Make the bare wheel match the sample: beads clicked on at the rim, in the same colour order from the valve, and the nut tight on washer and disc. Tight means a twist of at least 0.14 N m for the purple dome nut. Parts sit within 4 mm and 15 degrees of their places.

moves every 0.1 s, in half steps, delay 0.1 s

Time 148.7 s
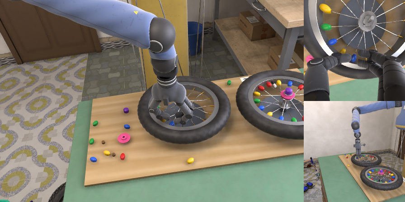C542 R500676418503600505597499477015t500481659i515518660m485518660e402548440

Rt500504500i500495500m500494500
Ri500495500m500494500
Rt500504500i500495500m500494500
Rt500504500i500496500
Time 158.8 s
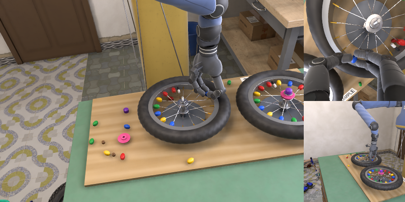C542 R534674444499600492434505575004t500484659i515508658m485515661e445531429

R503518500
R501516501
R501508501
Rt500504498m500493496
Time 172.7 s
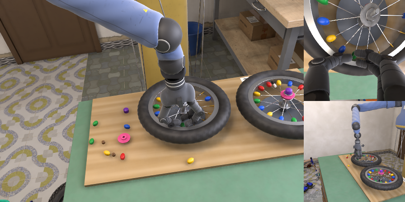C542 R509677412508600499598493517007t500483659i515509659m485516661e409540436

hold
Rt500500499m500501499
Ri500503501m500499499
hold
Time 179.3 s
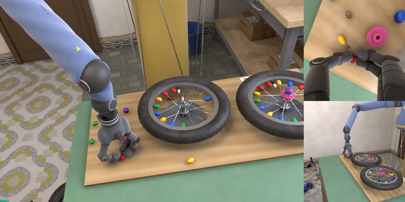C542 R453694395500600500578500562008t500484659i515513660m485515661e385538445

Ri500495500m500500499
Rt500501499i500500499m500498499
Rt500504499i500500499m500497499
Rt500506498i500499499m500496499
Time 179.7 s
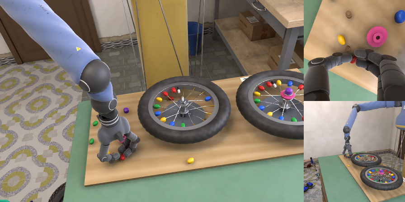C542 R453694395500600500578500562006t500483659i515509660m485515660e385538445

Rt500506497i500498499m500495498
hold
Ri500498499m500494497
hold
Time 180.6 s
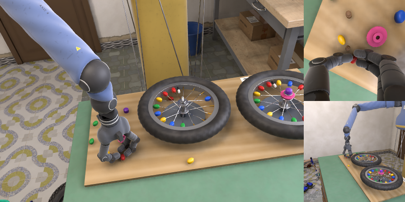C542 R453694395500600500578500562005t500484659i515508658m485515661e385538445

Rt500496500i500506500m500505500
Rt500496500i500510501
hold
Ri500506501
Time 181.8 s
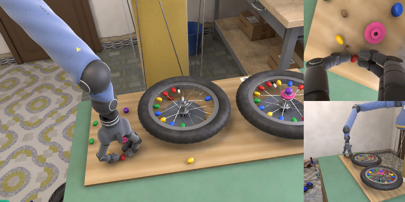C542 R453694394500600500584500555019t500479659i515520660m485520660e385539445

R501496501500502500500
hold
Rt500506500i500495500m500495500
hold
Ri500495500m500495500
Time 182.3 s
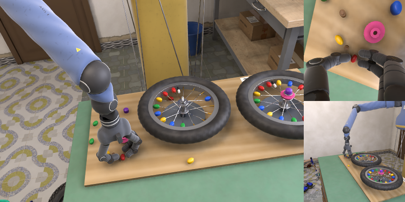C542 R453694394500600500585500553018t500479659i515519660m485520660e385539446

Rt500503500i500495500m500495500
Rt500498500i500495500m500499500
Ri500495500
Ri500495500m500501499
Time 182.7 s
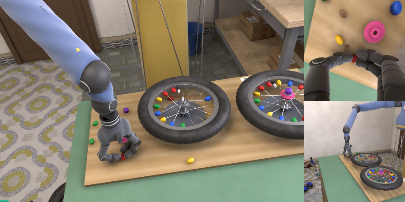C542 R453694394500600500585500553007t500484659i515512660m485515661e385539446

Rt500501500i500500499m500499500
Rt500504499i500500499m500497499
Rt500506500i500498500m500495500
Rt500501500i500500501m500499500
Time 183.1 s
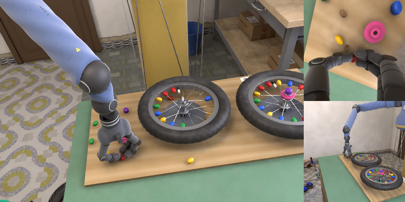C542 R453694394500600500585500553006t500484659i515509659m485514660e385539446

Rt500502498i500499500m500498498
Rt500504497i500499499m500496497
Ri500498498
Rm500495498
Rt500505497i500498499
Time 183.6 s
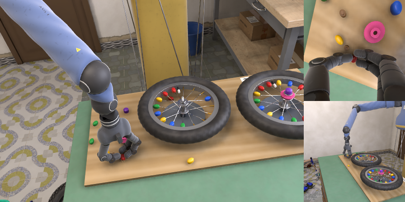C542 R453694394500600500585500553004t500484659i515507658m485515660e385539446

Rm500494498
hold
hold
R503486503
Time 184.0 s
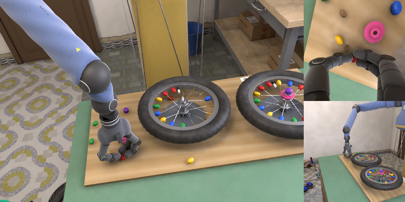C542 R453694394500600500585500553003t500484658i515506658m485515661e385539446

R507470505
R521456508
R538446511500498500500
R553436513501496501500m500492496e519466485
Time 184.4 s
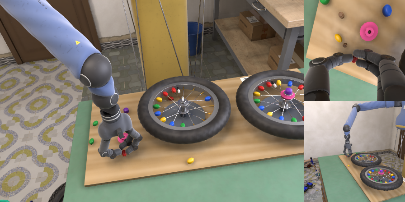C542 R456688395501600500585500553003t500485658i515506658m485516661e384537446

R567430520501496501500
R580432522501494501500
R588438525501494501500
R594450525503494500500e556482473
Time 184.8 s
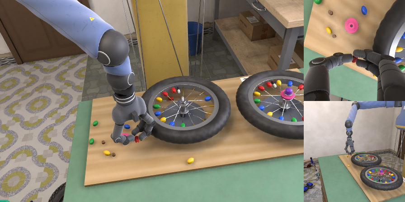C542 R470675399500600500583500556003t500485658i515506658m485515661e388530442

R599464528503494500500
R602478528501494501500
R606490530501494501500
R606500530503494500500e586512472
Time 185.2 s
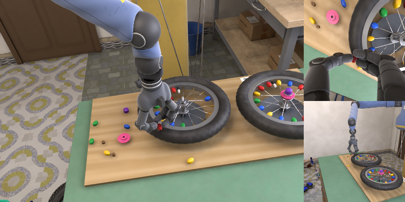C542 R491669405499600501581500559003t500485658i515506658m485515661e401527437

R602506528503494500500
R592508526503494500500
R578508523500494500500
R560506518
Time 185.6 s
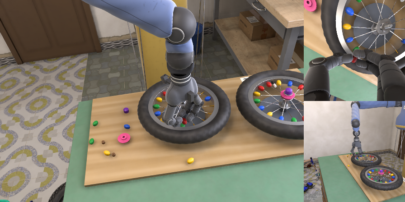C542 R509670409499600503578499562003t500485658i515506658m485515661e419530432

R543502515500496500500t500504499m500492495
R525498510
R510498505
hold
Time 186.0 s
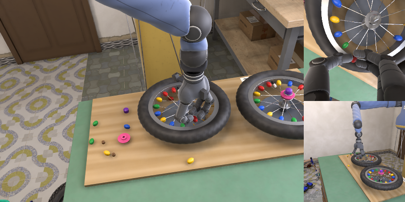C542 R519671412499600503576499564003t500484660i515506658m485515660e427532431

hold
R500502508496498504500
R498508513493498507500
R498512513491496508500e521500497
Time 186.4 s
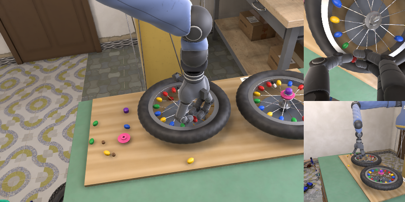C542 R519672413498600502576500565003t500484660i515506658m485515660e427532431

R498516510
R500518506496498504500
R500518503
R501518501
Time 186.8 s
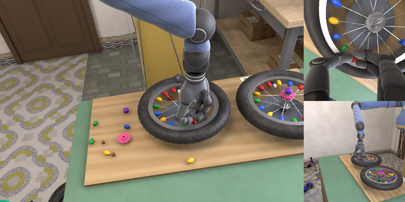C542 R518676414494600497575507566003t500484660i515506658m485515660e431533430

R501516504
R501510504
hold
hold
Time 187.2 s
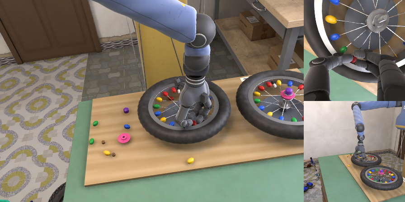C542 R518679414494600497575507566003t500484660i515506658m485515660e432536430

Rt500503498m500497498
Rt500501500m500499500
Rt500498500i500502500m500502500
Rt500497500i500503500m500503500
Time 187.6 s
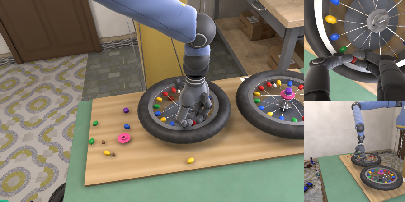C542 R518679414494600497575507566003t500484660i515506658m485515660e432536430

Rt500495500i500505500m500504500
Rt500494500i500509501m500504500
Ri500509502m500501500
hold
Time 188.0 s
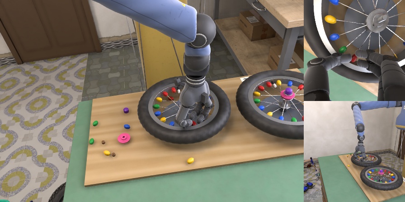C542 R518679414494600497575507566012t500481658i515513658m485519660e432536430

hold
Ri500503501
R501494501504506499500i500503502
R500486503507514496500i500504502
R498482504509522495500i500502501
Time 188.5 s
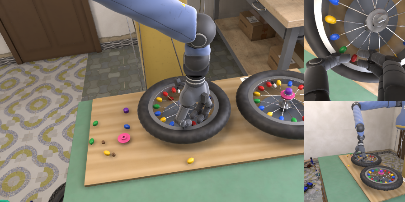C542 R518679414494600498576506565016t500479658i515517660m485519660e432536430

R500486506510524493500t500502500i500500499
R500494506509518495500
Ri500499500
hold
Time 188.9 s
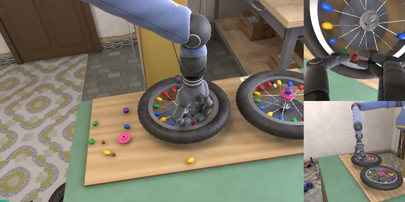C542 R518677415498600505585499553016t500479659i515519660m485519660e427537431

hold
Rt500505500i500495500m500495500
hold
R501496501500502500500i500495500m500495500
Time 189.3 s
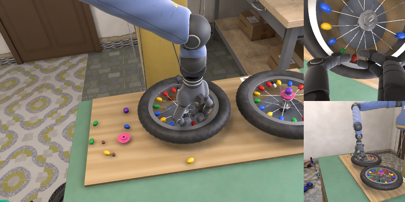C542 R518677415498600506585499553014t500481659i515517660m485518660e427537431

Rt500504500i500495500m500495500
Ri500495500m500495500
Rt500504500i500495500m500495500
R500498503t500504500i500496500m500495500
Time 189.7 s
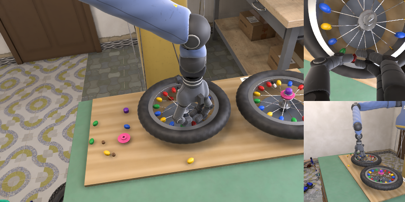C542 R518676415498600506585498552002t500487659i515511660m485511660e427537431

Rt500504500m500497500
R500502503t500501499i500498499m500498499
R503510503t500503498i500496498m500497498
R503516503t500504497i500496498m500496498
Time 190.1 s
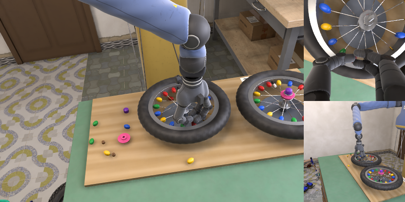C542 R518677415498600506585498552000t500491659i515507660m485507660e427538431

R501516501e508508500
R500516500
R499518501
hold
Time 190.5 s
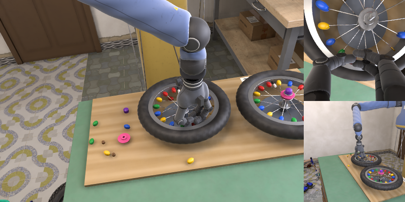C542 R518679415499600505585498552000t500492656i515505659m485505657e428538431

hold
R499496501t500500501i500500499m500499502
R493478504t500494502i500506500m500506503
R470466509501506501500t500487502i500513501m500513502
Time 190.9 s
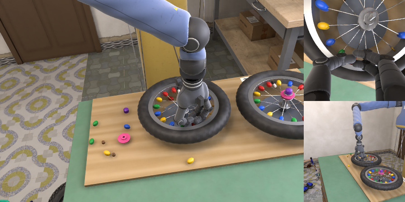C542 R518679415499600505585498552000t500492656i515505659m485505658e427538431

R444462516500512500500t500486502i500515501m500515501
R417470525497518500500i500511501e411486519
R403480530497522500500e401488526
R397488530500524500500e398490531
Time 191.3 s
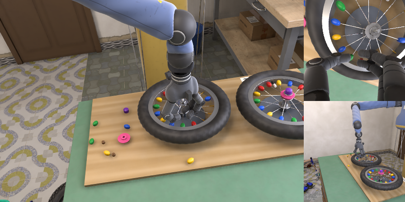C542 R507673418499600505589499545018t500478659i515519660m485519660e414535434

R396490528500524500500
R396490528500524500500
R396490528499524501500
R394494530499524501500e400494551
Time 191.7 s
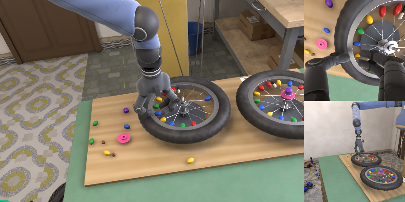C542 R485671423500600504596499529022t500477659i515521660m485521660e392533441

R394500530499524501500e401494555
R396510528500524500500e407498558
R398520528499524501500
R400532527499524501500
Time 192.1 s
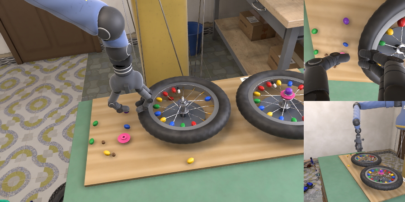C542 R462671428501600502599499512022t500477659i515521660m485521660e371531452

R403540527499522501500
R404542526499522501500e432512560
R407540526497522500500e438510560
R417536525497520500500e445510556
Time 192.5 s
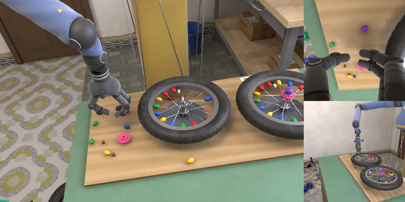C542 R441679433500600501600500495022t500477659i515521660m485521660e356534465

R427532524499516501500e454508548
R444524516499512501500
R461516511499510501500
R480506508
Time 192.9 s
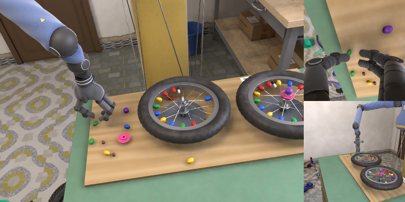C542 R426686437500600500599500484022t500477659i515521660m485521660e346536474

R494500503
hold
hold
R500504503500498500500
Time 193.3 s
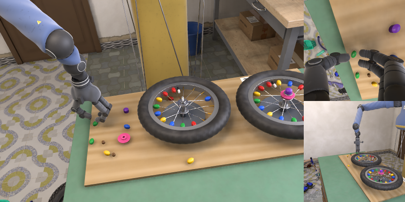C542 R423688438500600500598500481022t500477659i515521660m485521660e345536476

R500512506
R498514507500498500500
R500514506
R501512504
